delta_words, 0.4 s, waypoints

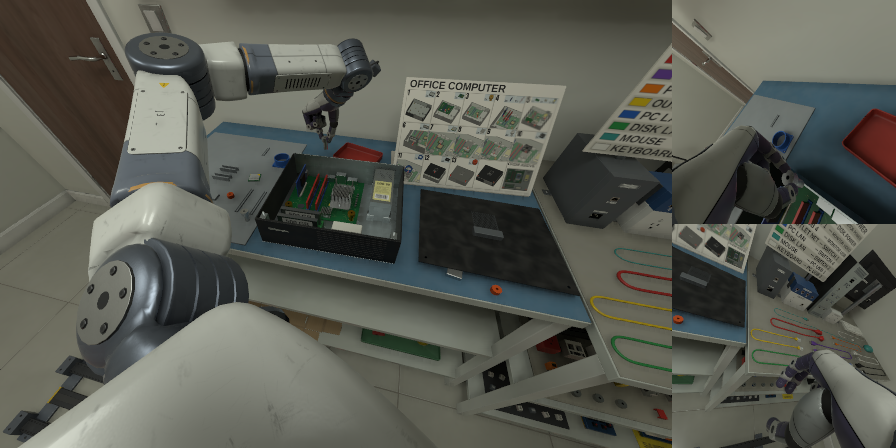R 453 322 -9, 0 100 0, 71 0 70, 37, tips 15 20 124, 24 73 125, 6 73 125, -10 40 66, -22 39 60. L -31 355 655, 0 100 -1, 72 -1 -69, 5, tips 15 -33 124, 15 -61 126, 7 -45 63, -10 -43 56, -22 -42 51. Base. Head 45 48. Camera 508, 0 74 67, 100 0 0

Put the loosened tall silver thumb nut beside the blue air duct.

R right 0 open 1t500500500i500500500m500500500r500500500l500500500 L left 56 down 5 away 64 cw 46 close 5t502487496i502514495m500501501r500500500l501500500 B500500500 E499500
